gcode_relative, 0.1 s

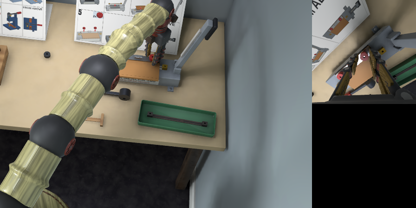R 617 -609 95, 0 1 -100, -88 -48 0, 33. Camera -391 -116 1665, 44 -24 -86, -30 -95 11

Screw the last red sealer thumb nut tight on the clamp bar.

G91 G1 X0.0 Y0.0 Z0.0 A0.0 B0.0 C0.0 S17.3
